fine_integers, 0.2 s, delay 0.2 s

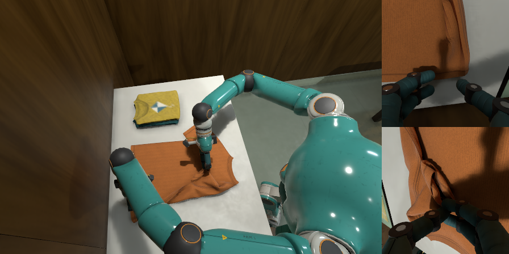R 436 18 819, -27 48 -84, 41 -73 -55, 0, tips 0 -3 142, 12 3 145, -12 3 144. L 644 244 843, -3 28 -96, -52 82 25, 30, tips 0 24 145, 12 -23 147, -12 -23 147. Base. Camera 362 339 1660, 20 -48 -85, -94 -35 -2
43593,1775,81937,-24883,-6535,1999,0,0,-258,14197,1151,321,14462,-1152,300,14438,64423,24371,84343,-8335,29457,4266,2998,0,2422,14524,1152,-2269,14684,-1152,-2305,14686,0,0,0

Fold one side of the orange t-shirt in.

43586,1804,81962,-24891,-6537,2003,0,0,1256,13299,1152,-1031,13711,-1152,-969,13795,62258,26637,84444,-8628,29979,1738,4392,0,3141,14623,1152,-3066,14689,-1152,-3003,14690,-7,-7,3
